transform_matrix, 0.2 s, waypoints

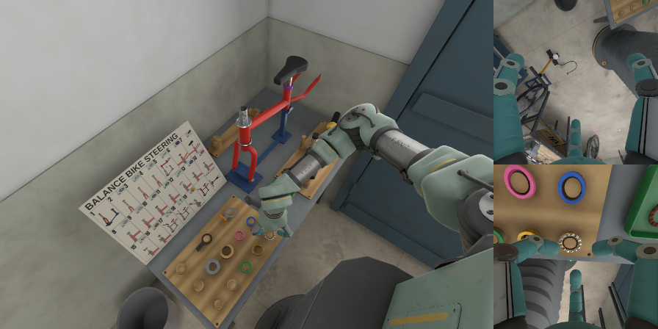R 373 -238 62, 0 0 -100, -49 -87 0, 48, tips 0 -32 133, 28 16 132, -27 16 133. L 408 350 594, 0 0 -100, 0 -100 0, 142, tips 0 82 147, 71 -41 147, -71 -41 147. Base. Camera 246 47 897, 34 -45 -82, -82 -57 -3
right matrix: 0.870 -0.493 0.001 0.373 -0.493 -0.870 0.000 -0.238 0.001 0.000 -1.000 0.062; gripper: 0.048; thumb: 0.000 -0.032 0.133; index: 0.028 0.016 0.132; middle: -0.027 0.016 0.133
left matrix: 1.000 0.000 -0.002 0.408 0.000 -1.000 0.000 0.350 -0.002 0.000 -1.000 0.594; gripper: 0.142; thumb: 0.000 0.082 0.147; index: 0.071 -0.041 0.147; middle: -0.071 -0.041 0.147
base: 0.000 0.000 0.000

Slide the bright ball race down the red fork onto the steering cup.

right matrix: 0.829 -0.560 0.000 0.370 -0.560 -0.829 -0.001 -0.227 0.000 0.001 -1.000 0.061; gripper: 0.047; thumb: 0.000 -0.032 0.132
left matrix: 1.000 0.000 -0.001 0.408 0.000 -1.000 0.001 0.350 -0.001 -0.001 -1.000 0.594
